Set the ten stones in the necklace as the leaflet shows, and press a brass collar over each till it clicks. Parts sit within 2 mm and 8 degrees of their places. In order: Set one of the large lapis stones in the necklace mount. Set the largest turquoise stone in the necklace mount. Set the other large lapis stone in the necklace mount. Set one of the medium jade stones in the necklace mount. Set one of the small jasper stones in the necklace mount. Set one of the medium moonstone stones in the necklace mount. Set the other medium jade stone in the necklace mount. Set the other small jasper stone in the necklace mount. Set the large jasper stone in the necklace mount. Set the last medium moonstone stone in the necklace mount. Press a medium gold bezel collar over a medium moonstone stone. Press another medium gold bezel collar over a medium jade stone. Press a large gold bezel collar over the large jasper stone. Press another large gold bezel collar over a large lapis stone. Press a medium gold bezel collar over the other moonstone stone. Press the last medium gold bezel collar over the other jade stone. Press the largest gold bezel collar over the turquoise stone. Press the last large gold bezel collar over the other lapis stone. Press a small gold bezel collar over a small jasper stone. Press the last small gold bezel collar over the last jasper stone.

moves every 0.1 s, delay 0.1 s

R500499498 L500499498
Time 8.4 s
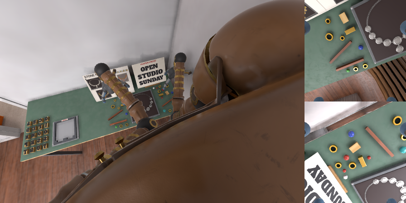C567 R549721392500600500420500439195t500390679i609500679m500609679r391500679e541673290 L430701353500600500580500561196t500610679i610500679m500390679r390500679e494638270

hold
L499498500
L497496503501501500500
L494494505502501500500e493501504
L492493507503501500500e490502505
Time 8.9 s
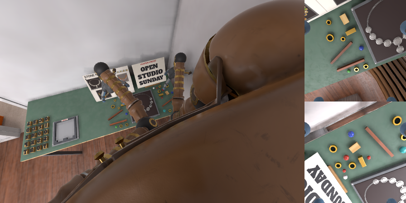C567 R549721392500600500420500439195t500390679i609500679m500609679r391500679e540673290 L429700354500600501580500560196t500610679i610500679m500390679r390500679e494637271

L490491509503501500500e489501506
L489489512503502501500e487501508
L488488513504503501500e485501508
L486487514504503501500e483501508
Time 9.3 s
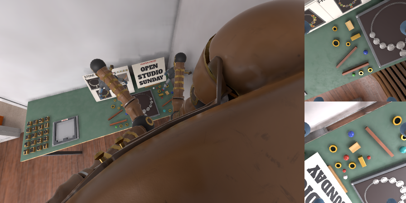C567 R549720392500600500420500439195t500390679i609500679m500609679r391500679e541673290 L425695360499600505582498558196t500610679i610500679m500390679r390500679e489638273

L484485515504503501500e481502509
L483485515505504501500e480503509
L483484515505504501500e478503508
L482484514504504501500e476502508
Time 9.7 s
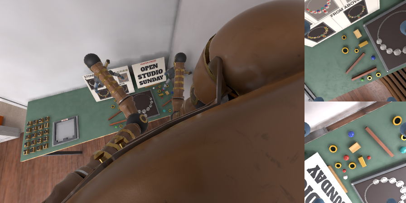C567 R549720392500600500420500439195t500390679i609500679m500609679r391500679e541673290 L418689367498599511585496553196t500610679i610500679m500390679r390500679e481639277

L481485513504505502500e475503507
L481486512504506502500e474504506
L482487511503506501500e473503506
L482489510503506501500e472503505
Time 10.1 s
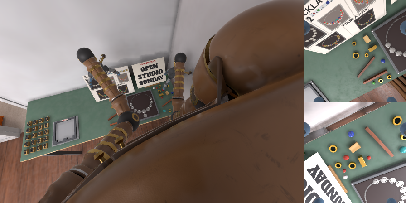C567 R549721392500600500420500439195t500390679i609500679m500609679r391500679e541673290 L411684373496599515588496547196t500610679i610500679m500390679r390500679e470641280

L482491508503506502500e472504503
L483493505502507502500e472504501
L484495503501507501500e472504501
L485498501500507501500e472504500
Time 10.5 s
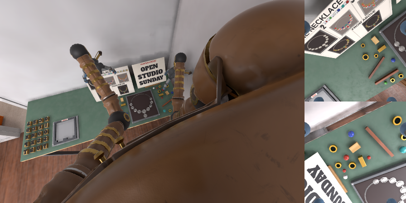C567 R549721392500600500420500439195t500390679i609500679m500609679r391500679e541673290 L402679378495598518593498536196t500610679i610500679m500390679r390500679e458643281

L486500499500507501500e472504498
L486502497499507501500e473504497
L487505495498506501500e474504496
L489507493498506500500e475504495
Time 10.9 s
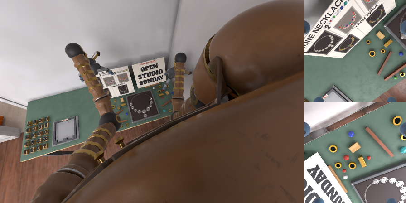C567 R549720392500600500420500439195t500390679i609500679m500609679r391500679e541673290 L396680378495599516597501526196t500610679i610500679m500390679r390500679e446645280

L490509491498507500500e477503494
L490511490497506500500e478503494
L492511489497505499500e479503494
L493512488497506499500e481503494
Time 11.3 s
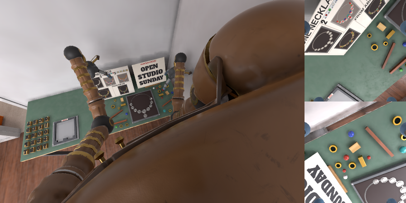C567 R550721392500600500420500439195t500390679i609500679m500609679r391500679e541673290 L392685375495599512599503516196t500610679i610500679m500390679r390500679e436648276

L494512488497505499500e483502494
L495512487497504499500e484502494
L495512487496504498500e485501495
L496512488497504498500e487501496
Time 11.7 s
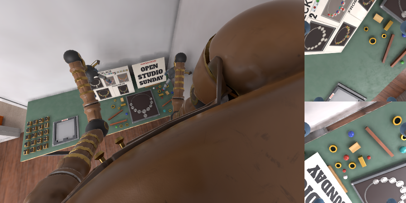C567 R550721392500600500420500439195t500390679i609500679m500609679r391500679e541673290 L389691370497600506600502508196t500610679i610500679m500390679r390500679e429650272

L497510489497503499500e489501496
L497509489497502499500e491500497
L498507490498502499500e492500497
L499506492499502499500e494500498
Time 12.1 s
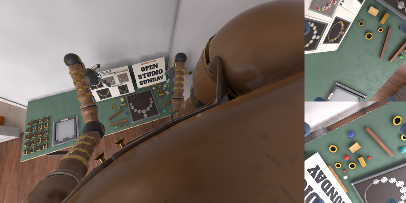C567 R550721392500600500420500439195t500390679i609500679m500609679r391500679e541673290 L388696366499600502600501504196t500610679i610500679m500390679r390500679e425651270

L499504494499501499500e495499500
L500502496499501499500
L500500497
hold
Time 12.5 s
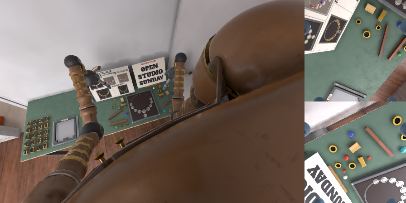C567 R550721392500600500420500439195t500390679i609500679m500609679r391500679e541673290 L388698364500600500600500502196t500610679i610500679m500390679r390500679e423652269

L499499498
hold
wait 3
L500498497
hold
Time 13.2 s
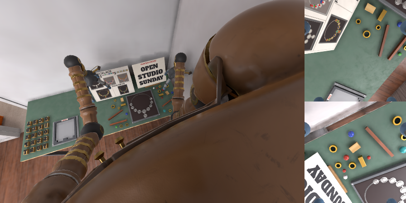C567 R550721392500600500420500439195t500390679i609500679m500609679r391500679e541673290 L388698364500600500600500502196t500610679i610500679m500390679r390500679e423652268

hold
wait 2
L498498498
L496497498
L495496499501500500500
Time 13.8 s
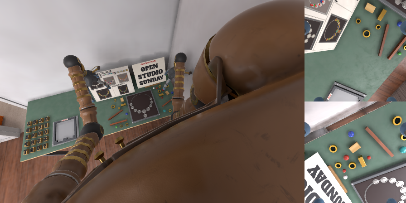C567 R550721392500600500420500439195t500390679i609500679m500609679r391500679e541673290 L387697364500600500600500502196t500610679i610500679m500390679r390500679e423652268

L493495499
L491493499501500500500e490496502
L489492499502500500500e487496501
L486491499502499500500e488495502
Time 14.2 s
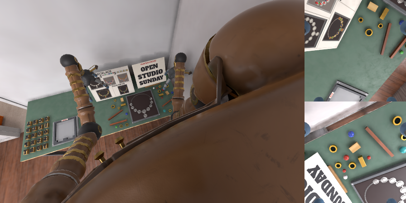C567 R550721392500600500420500439195t500390679i609500679m500609679r391500679e541673290 L384695364500600501600500502196t500610679i610500679m500390679r390500679e420651268

L485490499502499500500e488494503
L483488499502500500500e486494502
L481487498503500500500e485494501
L478486497e483493501
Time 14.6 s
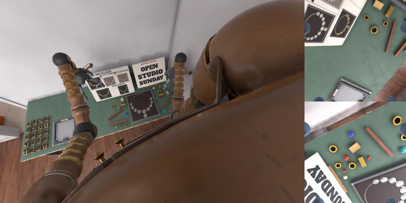C567 R550721392500600500420500439195t500390679i609500679m500609679r391500679e541673290 L377690365500600504600500502196t500610679i610500679m500390679r390500679e415649268

L477486497503500500500e481493501
L475485496503500500500e480493499
L474484494503500500500e479492498
L472483492503500500500e478491497
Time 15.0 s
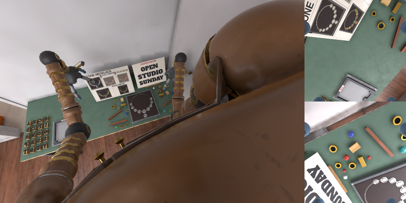C567 R550720392500600500420500439195t500390679i609500679m500609679r391500679e541673290 L367685364500600508600500503196t500610679i610500679m500390679r390500679e408647267

L471483491503499500500e477491496
L470484490502499500500e476491495
L468484488502500501500e475490494
L467482486502500501500e475490492
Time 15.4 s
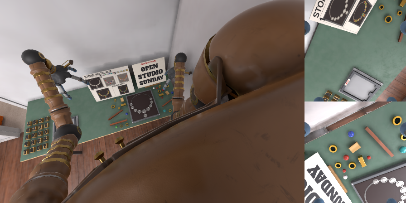C567 R550720392500600500420500439195t500390679i609500679m500609679r391500679e541673290 L355678362499599512600500503196t500610679i610500679m500390679r390500679e398644265

L467483484502500501500e474490490
L467484481502500501500e474490488
L466483479502499501500e474489487
L466484478e473488486
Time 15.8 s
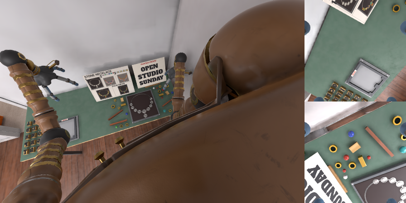C567 R550721392500600500420500439195t500390679i609500679m500609679r391500679e542673290 L340671355497599514600502503196t500610679i610500679m500390679r390500679e387641260

L467485476501500501500e473488484
R500499499 L467486473e474489482
L467486471500499501500e475489481
L468487470e476488479
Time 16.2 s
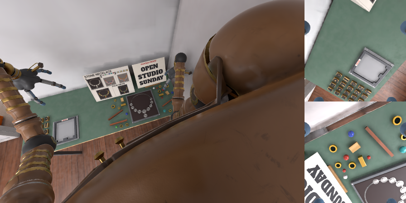C567 R550720392500600500420500439195t500390679i609500679m500609679r391500679e542673290 L322663344495599516600504504196t500610679i610500679m500390679r390500679e376637252

L470489468e477488478
L471490466499500501500e478488476
L473491465499499501500e479489475
L474491464499499500500e480488475
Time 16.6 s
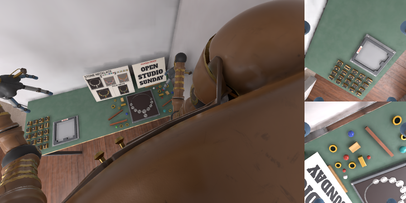C567 R550721392500600500420500439195t500390679i609500679m500609679r391500679e542673290 L309659330494599515600506504196t500610679i610500679m500390679r390500679e366633241

L475493463498499500500e482488475
L477494462498499500500e483489474
L479494461498499500500e485489473
L481495461498499499500e486489474
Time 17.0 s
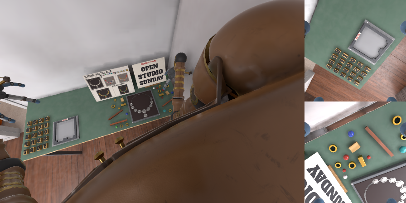C567 R550720392500600500420500439195t500390679i609500679m500609679r391500679e542673291 L297656314493599512600506506196t500610679i610500679m500390679r390500679e358629228

L483496461498499499500e487489474
L485498462498499499500e489490474
L487498463498499499500e491489475
L488498463497499499500e492490476
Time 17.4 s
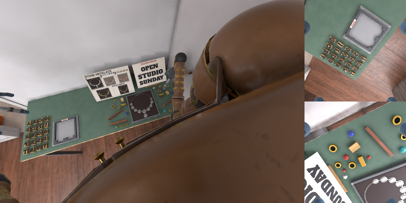C567 R550720392500600500420500439195t500390679i609500679m500609679r391500679e542673291 L289655297494599509600505507196t500610679i610500679m500390679r390500679e353625215

L490499464497499499500e493491477
L492499465498499498500e494491478
L493499467498499498500e496491479
L495501469498498498500e497492481
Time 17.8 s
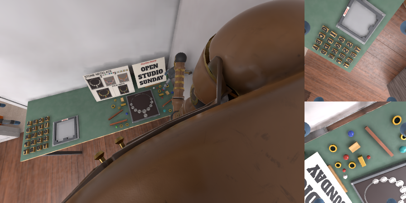C567 R550720392500600500420500439195t500390679i609500679m500609679r391500679e542673291 L284655281496600506600504508196t500610679i610500679m500390679r390500679e351622203

L496500471498498499500e497493482
L497499473498499499500e497493484
L498500476498499498500e498494486
L499500478e498494488
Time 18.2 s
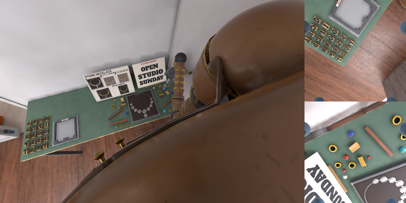C567 R550720392500600500420500439195t500390679i609500679m500609679r391500679e542673291 L282656270497600503599502510196t500610679i610500679m500390679r390500679e350620194

L500500481498499499500e499495489
L501500484e499496492
L501500487499500499500e499496493
L501499490e499496496
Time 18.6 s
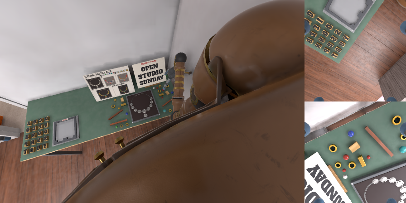C567 R550720392500600500420500439195t500390679i609500679m500609679r391500679e542673291 L281657260499600501599501512196t500610679i610500679m500390679r390500679e350618188

L501499493e499497498
L502499495500499500500
hold
hold
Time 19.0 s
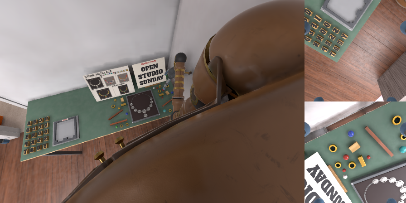C567 R550720392500600500420500439195t500390679i609500679m500609679r391500679e542673291 L281657258500600500599500512196t500610679i610500679m500390679r390500679e350617185

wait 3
L503498501
L504498501
hold
hold
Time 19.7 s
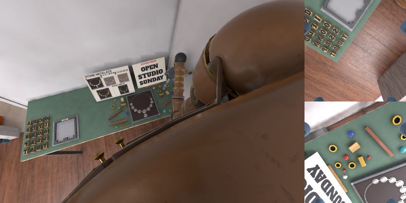C567 R550720392500600500420500439195t500390679i609500679m500609679r391500679e542673291 L281657258500600500599500512196t500610679i610500679m500390679r390500679e350618185

L502499500
hold
B501502498
B503509492
B506518482
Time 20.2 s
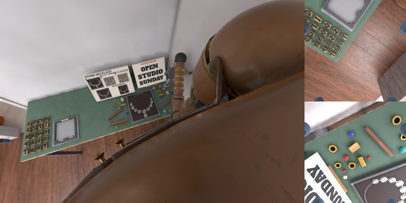C567 R550721392500600500420500439195t500390679i609500679m500609679r391500679e542673291 L281657258500600500599500512196t500610679i610500679m500390679r390500679e350618185

B509527473
B512534466
B514541460
B516547454
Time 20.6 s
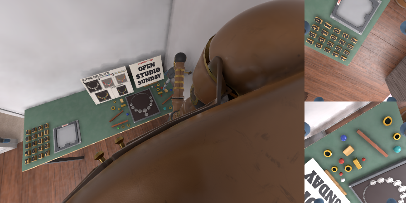C567 R549721393500600500420500439195t500390679i609500679m500609679r391500679e542673293 L280657258500600500599500512196t500610679i610500679m500390679r390500679e352618184

B518551450
B520552448
B520553447
B519552447
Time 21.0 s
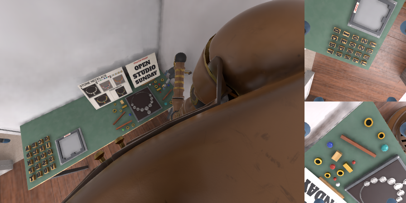C567 R550720393500600500420500439195t500390679i609500679m500609679r391500679e544673294 L281657259500600500599500512196t500610679i610500679m500390679r390500679e354618184

B518549450
B516545455
B514540460
L504497500500500500500 B511533467
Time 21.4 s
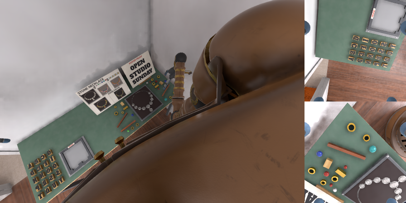C567 R551720393500600500420500439195t500390679i609500679m500609679r391500679e544673293 L282658258500600500599500512196t500610679i610500679m500390679r390500679e354618184

L504497500 B508525475
B505517483
B503508492
hold
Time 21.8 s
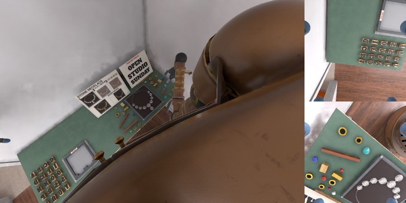C567 R551720393500600500420500439195t500390679i609500679m500609679r391500679e544673292 L282657258500600500599500512196t500610679i610500679m500390679r390500679e352618186

hold
hold
hold
hold
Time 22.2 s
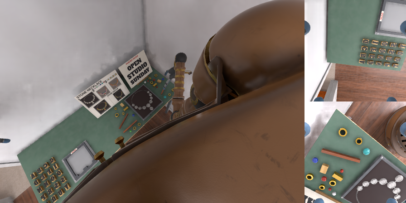C567 R550721392500600500420500439195t500390679i609500679m500609679r391500679e541673291 L281657258500600500599500512196t500610679i610500679m500390679r390500679e350618185

hold
hold
hold
hold
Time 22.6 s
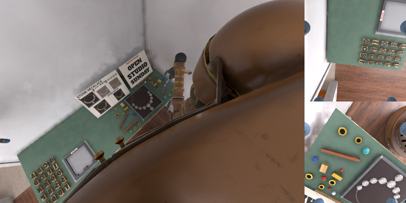C567 R550720392500600500420500439195t500390679i609500679m500609679r391500679e542673291 L281657258500600500599500512196t500610679i610500679m500390679r390500679e351618186

R502500500
R500500501
R497499503
R493498507501501501500
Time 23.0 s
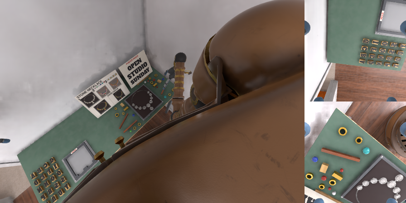C567 R550720393500600500420500439195t500390679i609500679m500609679r391500679e542673291 L281657258500600500599500512196t500610679i610500679m500390679r390500679e350618185

R488497511502501502500
R483496514502501503500
R479494518502501504500
R475492522503502504500
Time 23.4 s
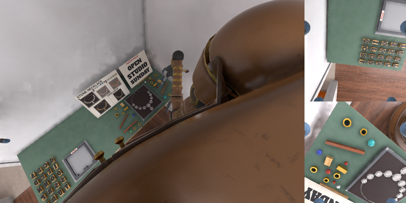C567 R544719397498600502420499441195t500390679i609500679m500609679r391500679e542673295 L281657258500600500599500512196t500610679i610500679m500390679r390500679e350618186

R472491524503502504500e501496520
R469489525503502504500e503496522
R468488526503503505500e503495524
R466487526503503505500e503494525
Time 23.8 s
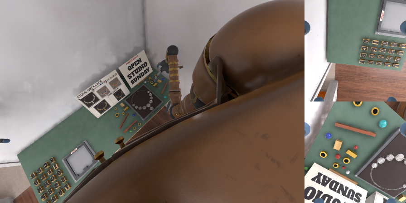C567 R529714410492599507418497444195t500390679i609500679m500609679r391500679e541671303 L281657258500600500599500512196t500610679i610500679m500390679r390500679e350618185

R466486525502503505500e504492526
R467487524502504505500e505491527
R469488523502504505500e506491527
R471489520501504504500e508490528
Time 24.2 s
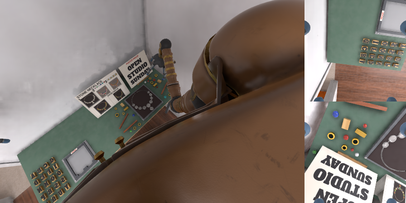C567 R515710420487599510415494448195t500390679i609500679m500609679r391500679e543668314 L281657258500600500599500512196t500610679i610500679m500390679r390500679e350618185

R474490518500505503500e510488528
R478492516499505502500e512487527
R483495513499505502500e513487526
R487498510498506501500e514487524
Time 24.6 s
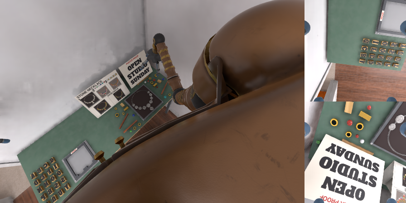C567 R501705429484598510411490455195t500390679i609500679m500609679r391500679e548663326 L281657258500600500599500512196t500610679i610500679m500390679r390500679e350618185

R492501508498507500500e515486524
R497504507498507499500e516485522
R502506505497507499500e517485521
R506508503497507498500e517485519
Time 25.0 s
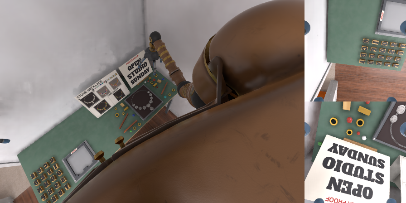C567 R497707433487599508407491465195t500390679i609500679m500609679r391500679e555658335 L281657258500600500599500512196t500610679i610500679m500390679r390500679e350618185

R510510502497507497500e516486517
R512510501497507497500e515486516
R514510499497507497500e514487514
R516510499497507497500e513488512
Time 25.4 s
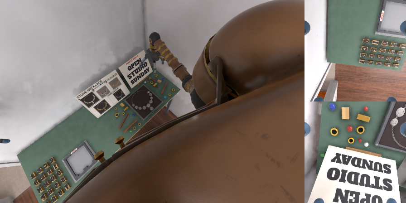C567 R501711433493600505403494477195t500390679i609500679m500609679r391500679e562652342 L281657258500600500599500512196t500610679i610500679m500390679r390500679e350618185

R516510499497506497500e511489511
R515508499498505498500e509490510
R514507498498505498500e508491508
R511506498498504498500e505492508
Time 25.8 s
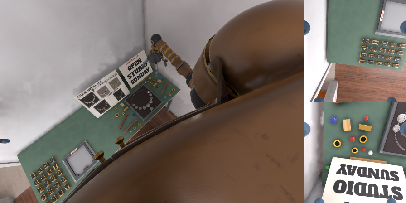C567 R507715433497600502401498485195t500390679i609500679m500609679r391500679e568648345 L281657258500600500599500512196t500610679i610500679m500390679r390500679e350618185

R508504498499502499500e502495506
R505501499500501499500e500496505
R502500499
hold
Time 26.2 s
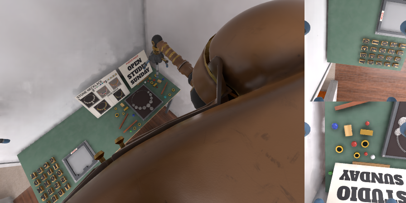C567 R511718432500600500401500490195t500390679i609500679m500609679r391500679e571646346 L281657258500600500599500512196t500610679i610500679m500390679r390500679e350618185

hold
hold
R502499499
hold
R502499499
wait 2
R502501500t500503500i498500500m500498500r502500500
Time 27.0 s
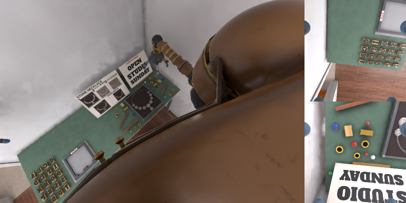C567 R511717432500600500401500490195t500390679i609500679m500609679r391500679e571646346 L281657258500600500599500512196t500610679i610500679m500390679r390500679e350618185

R503502501t500508500i492500500m500492500r508500500
R504503502t500512500i488500500m500488500r512500500
R505504503t500510500i489500500m500489500r511500500
R505506504t500507500i489500500m500489500r511500500
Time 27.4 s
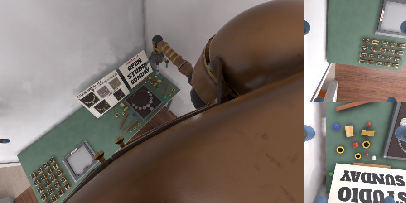C567 R512719433500600500401500489178t500401679i599500679m500599679r401500679e571646346 L281657258500600500599500512196t500610679i610500679m500390679r390500679e350618185

R506507504t500505500i489500500m500489500r511500500
R507508505t500505500i489500500m500489500r511500500
R508509507t500506500i489500500m500489500r511500500
R509510507t500507500i489500500m500489500r511500500
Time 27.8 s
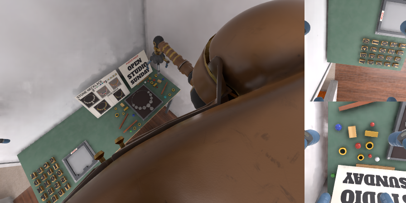C567 R514722435500600500401500489160t500408679i587500679m500587679r413500679e571645347 L281657258500600500599500512196t500610679i610500679m500390679r390500679e350618185

R509510508500500500500t500508500i491500500m500491500r509500500
R509510507t500509500i496500500m500496500r504500500
R508509506t500509500i497500500m500497500r503500500
R506507505t500500499i495500500m500495500r505500500
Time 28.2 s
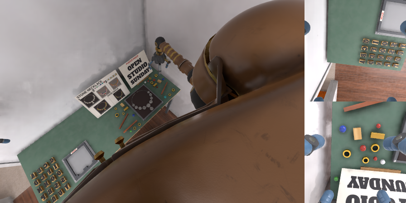C567 R517727439500600500401500489139t500418679i576500679m500576679r424500679e569644349 L281657258500600500599500512196t500610679i610500679m500390679r390500679e350618185

R506506504t500509500i479500498m500479498r521500498
R505505503t500502500i500500499m500500499r500500499
R504504502t500503500i506500500m500506500r494500500
R503502501
